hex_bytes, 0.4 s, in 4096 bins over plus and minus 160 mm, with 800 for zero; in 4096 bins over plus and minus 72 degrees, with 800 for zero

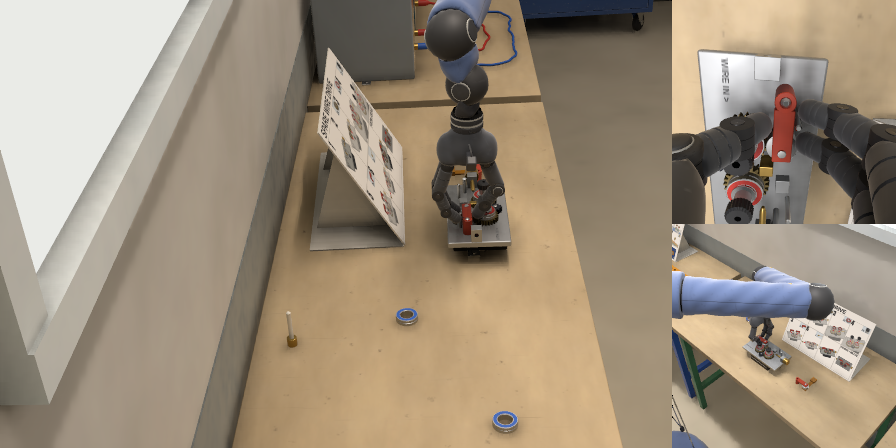R 166 1029 1692, -2 100 1, -100 -2 6, 20, tips 0 -22 176, 15 21 178, -15 21 178. Base. Camera 1124, -4 52 85, 100 8 0

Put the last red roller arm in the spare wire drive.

7F77FF75D800800800CF58007BF800800834801800831801800800800
